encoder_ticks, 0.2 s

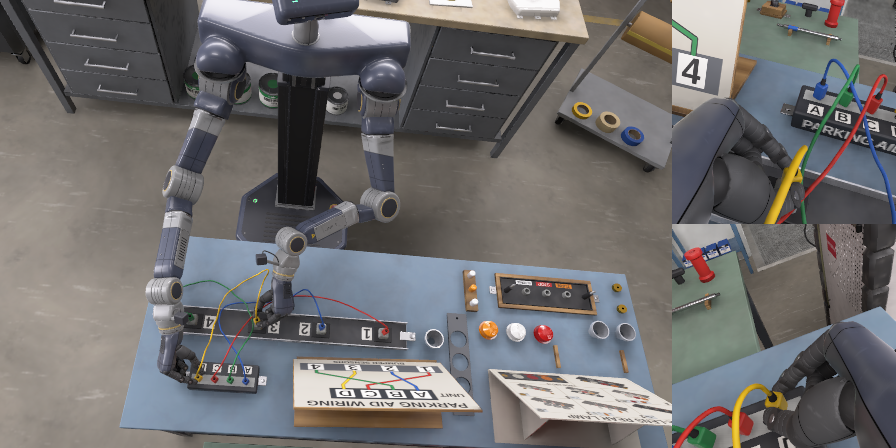R joints 18 58 -36 32 53 -33 38, 792 -197 67, 36 67 -65, 85 -52 -7, 3, tips 15 33 125, 16 58 127, 7 44 65, -10 42 57, -22 42 52. L joints 8 46 -65 75 -2 -58 111, 632 -57 66, 38 -58 -72, -85 -53 -1, 4, tips 15 -33 124, 16 -59 125, 7 -45 64, -10 -43 58, -21 -42 52. Torso joints 554. Base. Camera 974 30 1348, -45 8 -89, -5 99 11
2252,2713,1639,2418,2656,1673,2477,3,15,33,125,16,58,127,7,44,65,-10,42,57,-22,42,52,2144,2567,1303,2901,2030,1389,3316,4,15,-33,124,16,-59,125,7,-45,64,-10,-43,58,-21,-42,52,554,0,0,2048

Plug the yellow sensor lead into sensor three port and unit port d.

2246,2713,1643,2402,2665,1683,2462,0,16,42,123,18,48,123,7,44,64,-10,43,56,-21,41,52,2141,2562,1303,2891,2025,1399,3320,0,16,-39,122,17,-53,123,7,-45,64,-10,-43,58,-21,-42,52,554,0,0,2048
